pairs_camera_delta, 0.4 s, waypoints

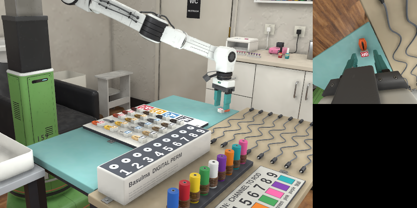R 294 5 1477, -2 95 31, 51 27 -82, 50. Base. Camera 494, 2 -95 -31

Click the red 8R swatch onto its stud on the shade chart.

position x=+0 y=+17 z=+7 rotation rx=+0.0 ry=+0.1 rz=-0.1 grip=-39 | base forward=+0 left=+0 turn_left=+0.0
